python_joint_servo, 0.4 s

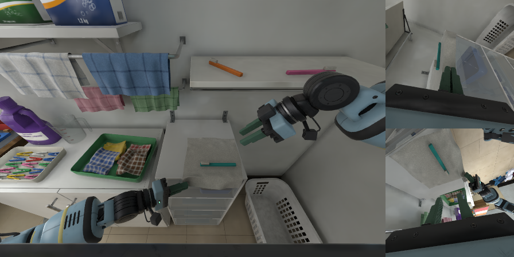R joints 99 59 -68 120 104 -70 -18, 431 -162 1104, 13 57 -81, -98 21 0, 34. L joints 40 48 -67 119 34 -6 102, 371 33 882, 42 -88 -23, -22 15 -96, 2. Torso joints 472. Base. Head 0 43. Camera 152 0 1397, 73 0 -68, 0 -100 0
right.servo_j([1.728, 1.038, -1.191, 2.097, 1.818, -1.223, -0.315])
right.gripper.move(0.034)
left.servo_j([0.692, 0.841, -1.169, 2.082, 0.601, -0.104, 1.774])
left.gripper.move(0.002)
torso.move(0.472)
base.move(0.000, 0.000, 0.000)
head.move(0.001, 0.749)

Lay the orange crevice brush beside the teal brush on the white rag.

right.servo_j([1.888, 1.019, -1.114, 2.085, 1.834, -1.341, -0.032])
left.gripper.move(0.000)
head.move(-0.002, 0.748)
